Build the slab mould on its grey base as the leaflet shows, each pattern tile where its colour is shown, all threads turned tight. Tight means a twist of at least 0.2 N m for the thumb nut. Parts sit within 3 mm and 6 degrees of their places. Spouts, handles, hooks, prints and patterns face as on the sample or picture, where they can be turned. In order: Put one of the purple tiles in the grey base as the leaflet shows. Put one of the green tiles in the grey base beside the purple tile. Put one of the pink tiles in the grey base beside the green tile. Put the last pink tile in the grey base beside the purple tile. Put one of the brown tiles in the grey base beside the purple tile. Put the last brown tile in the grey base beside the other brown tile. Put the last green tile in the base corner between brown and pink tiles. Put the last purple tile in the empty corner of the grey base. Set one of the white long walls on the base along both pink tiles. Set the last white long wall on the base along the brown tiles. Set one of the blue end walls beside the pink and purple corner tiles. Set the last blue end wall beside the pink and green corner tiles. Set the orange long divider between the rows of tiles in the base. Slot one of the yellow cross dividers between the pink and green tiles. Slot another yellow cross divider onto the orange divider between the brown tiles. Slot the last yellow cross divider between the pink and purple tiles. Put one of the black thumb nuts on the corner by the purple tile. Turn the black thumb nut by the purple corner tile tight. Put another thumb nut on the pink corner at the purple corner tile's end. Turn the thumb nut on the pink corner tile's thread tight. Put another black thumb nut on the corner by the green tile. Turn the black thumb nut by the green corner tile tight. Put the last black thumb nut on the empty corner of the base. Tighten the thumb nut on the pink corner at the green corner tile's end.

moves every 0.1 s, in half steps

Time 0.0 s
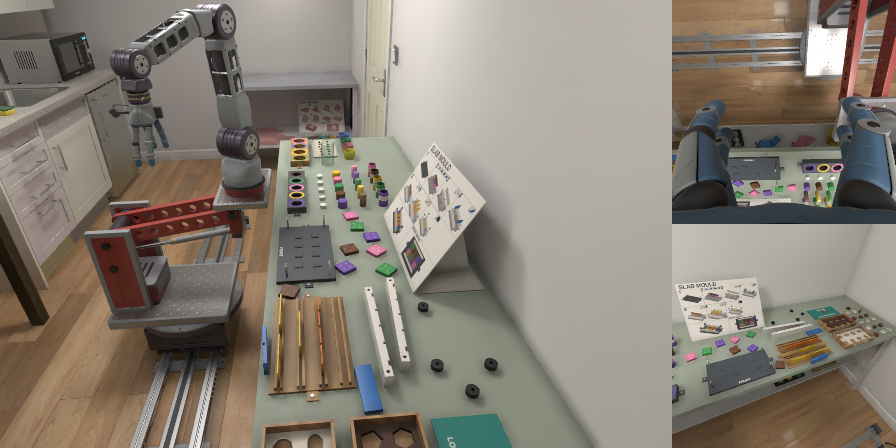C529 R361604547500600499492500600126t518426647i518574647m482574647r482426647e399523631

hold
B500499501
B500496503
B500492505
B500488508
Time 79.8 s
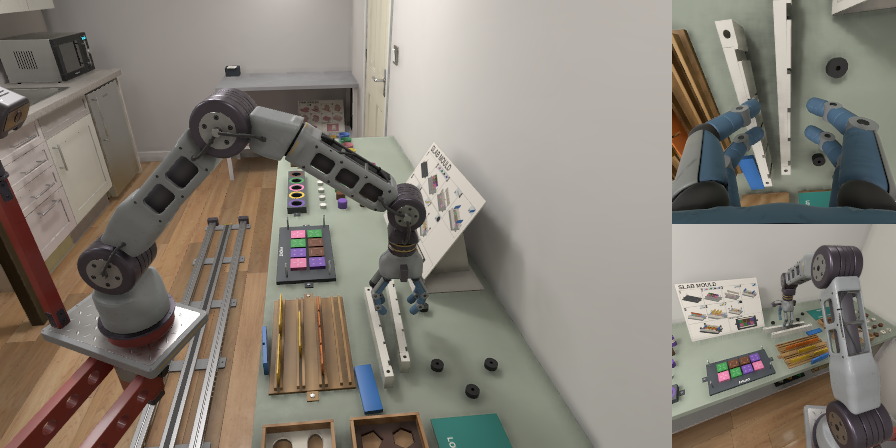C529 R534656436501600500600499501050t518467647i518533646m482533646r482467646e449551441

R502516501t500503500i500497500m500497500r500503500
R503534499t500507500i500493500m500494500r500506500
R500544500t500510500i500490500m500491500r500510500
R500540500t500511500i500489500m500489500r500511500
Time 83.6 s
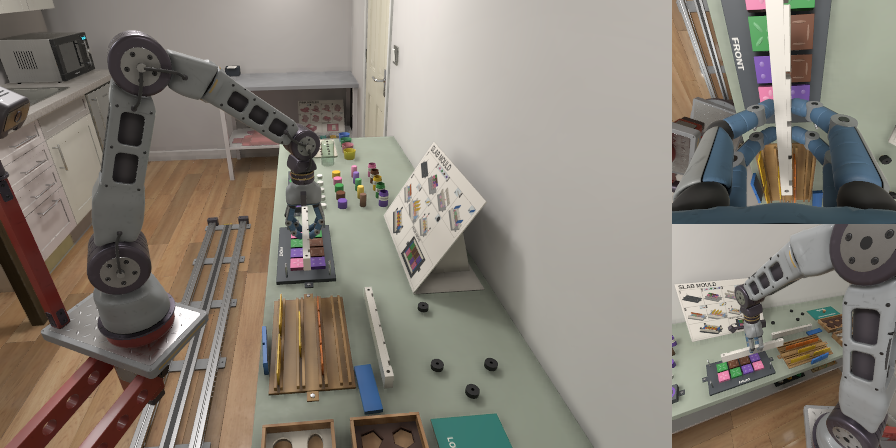C529 R476642497501600499600499507011t518486645i518513646m482514645r482486645e406528460

R420512584502496501500
R434522566
R461536542
R483534518
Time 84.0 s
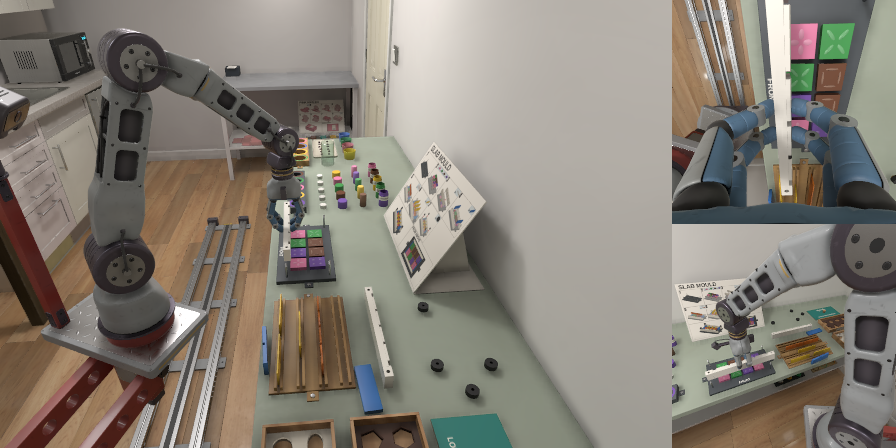C529 R463647511501600500600499509011t518486645i518513646m482514645r482486645e403528465

hold
R498502499
hold
R500500500
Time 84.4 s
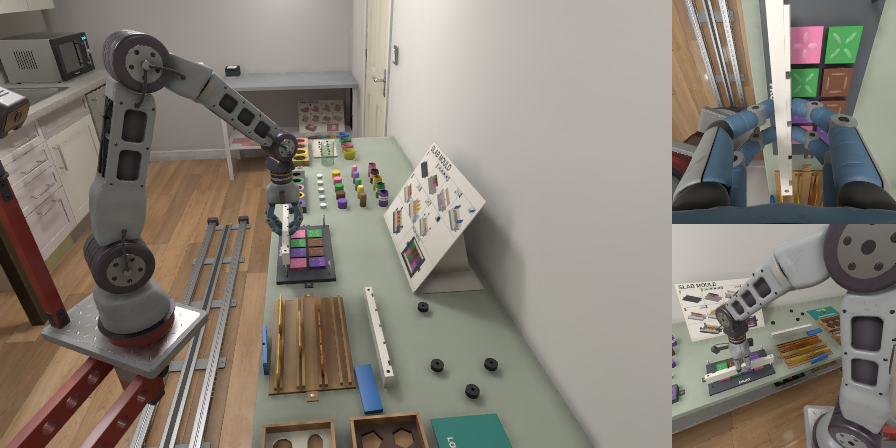C529 R463649511500600500600500509011t518486645i518513646m482514645r482486645e403528466

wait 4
R500500500501502498500
R499504502
R499510502501502498500
R500516500
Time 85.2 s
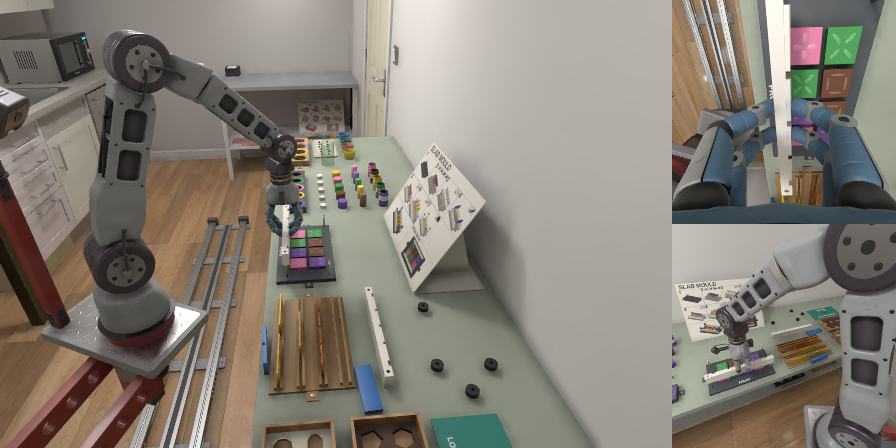C529 R463650512501600501600499508011t518486645i518513646m482514645r482486645e404528466

R500520500
R500520500
hold
hold
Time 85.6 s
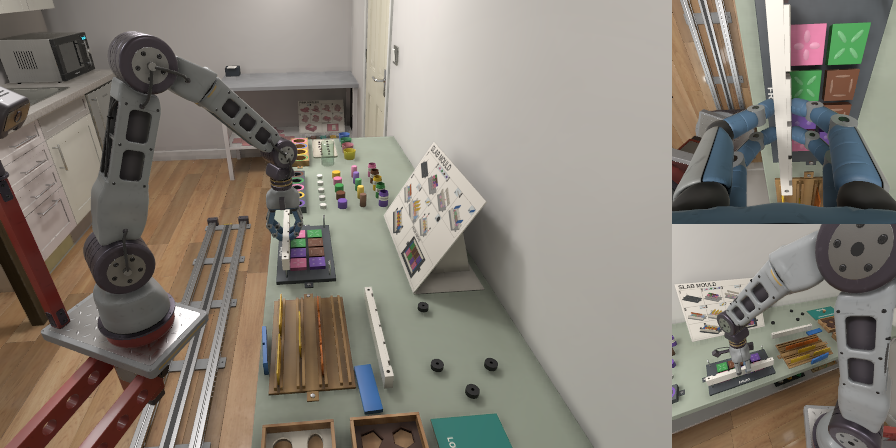C529 R463654512501600501600499507011t518486645i518513646m482514645r482486645e405529467

hold
R500516500
R500532500
R500542500
